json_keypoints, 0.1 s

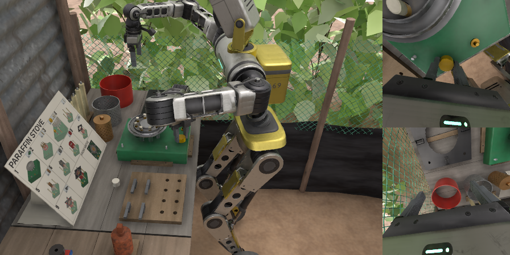R 423 -363 236, 0 0 -100, 19 98 0, 110. L 261 20 64, 0 0 -100, -87 -49 0, 33. Base. Camera 363 1114 947, -10 -79 -60, -99 13 0
{"right": {"points": [423.4, -363.4, 356.2, 411.2, -426.8, 236.0, 435.8, -299.2, 236.4]}, "left": {"points": [261.6, 20.0, 183.6, 238.2, 7.1, 63.7, 284.2, 33.0, 63.5]}, "base": [0.0, 0.0, 0.000]}

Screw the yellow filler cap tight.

{"right": {"points": [423.3, -363.5, 355.9, 411.0, -427.0, 235.7, 435.7, -299.3, 236.2]}, "left": {"points": [261.7, 19.9, 183.9, 237.7, 18.6, 63.9, 284.9, 21.8, 63.8]}}
